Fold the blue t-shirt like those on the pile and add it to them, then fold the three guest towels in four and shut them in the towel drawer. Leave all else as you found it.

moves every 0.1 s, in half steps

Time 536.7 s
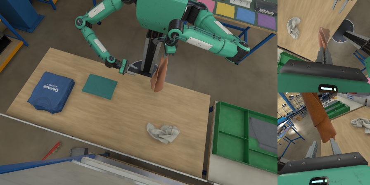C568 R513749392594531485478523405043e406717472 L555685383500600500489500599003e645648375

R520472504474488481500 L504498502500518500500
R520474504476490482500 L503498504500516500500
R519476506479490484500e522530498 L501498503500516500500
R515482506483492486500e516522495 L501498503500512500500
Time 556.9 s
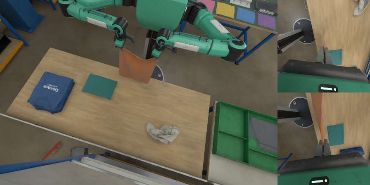C568 R484708409500600500475500403003e402663450 L545708393500600500446500416003e636644373

R502508508 L504508509500498500500
R504520514 L507522513
R506534519 L509536516500496500500
R504546518 L510544515e500518496
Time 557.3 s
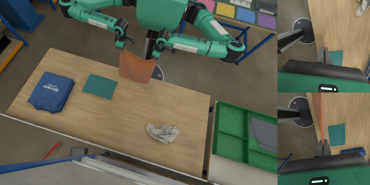C568 R485714412500600500475500403003e402665450 L547714396500600500448500415003e636646373

R502554508 L508552507500496500500
R500556496 L503556495500494500500
R494554481e505522496 L497556480499494502500
R490550467 L493550467
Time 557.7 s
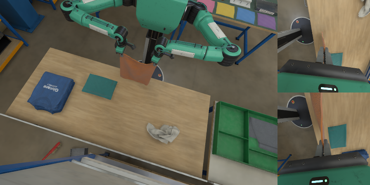C568 R484725410500600501475501403003e402671450 L547725394500600500450500413003e636652371

R490546463 L491546461500496500500
R491546461 L491544461500496500500
R491546461 L491544461498496499500
R491544461 L491544461498496499500
